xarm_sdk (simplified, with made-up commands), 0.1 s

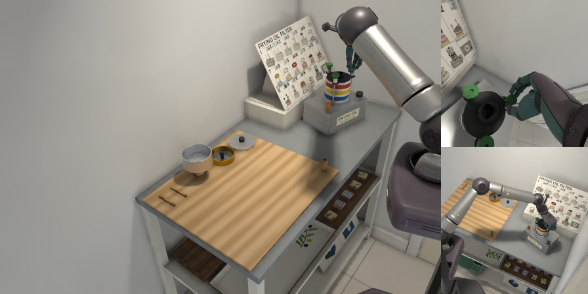R 355 -614 1111, 0 0 -100, -38 -92 0, 26, tips 15 26 125, 24 68 126, 7 67 126, -10 41 66, -21 39 59. Base. Camera 198 854 1769, 39 -71 -59, -90 -42 -8
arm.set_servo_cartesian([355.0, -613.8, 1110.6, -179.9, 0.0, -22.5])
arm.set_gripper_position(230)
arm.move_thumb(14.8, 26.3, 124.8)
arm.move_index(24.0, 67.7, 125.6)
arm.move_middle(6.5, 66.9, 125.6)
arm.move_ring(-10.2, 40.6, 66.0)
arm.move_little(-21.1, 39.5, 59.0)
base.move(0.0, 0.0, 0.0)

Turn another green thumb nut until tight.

arm.set_servo_cartesian([354.8, -614.4, 1111.6, -179.8, 0.1, -22.7])
arm.set_gripper_position(59)
arm.move_thumb(14.7, 32.0, 124.8)
arm.move_index(24.0, 61.9, 125.5)
arm.move_middle(6.5, 61.1, 125.6)
arm.move_ring(-10.3, 40.7, 65.1)
arm.move_little(-21.5, 39.6, 58.7)
base.move(0.1, 0.1, 0.0)
